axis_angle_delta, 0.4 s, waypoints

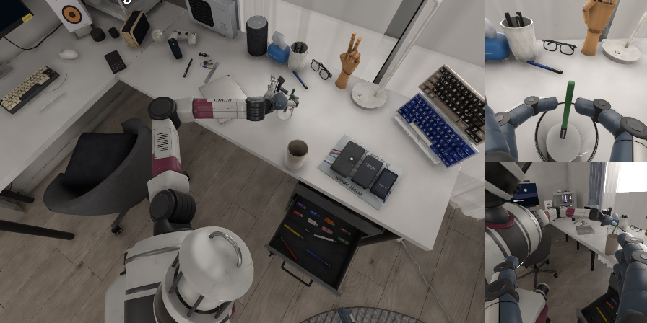R 496 -110 647, -28 96 -7, 96 29 1, 126, tips 0 -75 145, 23 74 147, 0 74 147, -23 74 147. L 684 656 455, 74 49 -46, 55 -83 0, 19, tips 0 19 129, 23 -102 129, 0 -17 131, -23 -100 131. Camera 410 40 1250, 2 41 -91, 98 -20 -7

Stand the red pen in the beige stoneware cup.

right position: 0.0 0.0 0.0
left position: -3.4 -2.2 4.7; gripper: 2.1; thumb: 0.0 0.1 0.0; index: 0.0 0.0 0.0; middle: 0.0 -0.2 0.0; ring: 0.0 -0.2 -0.2
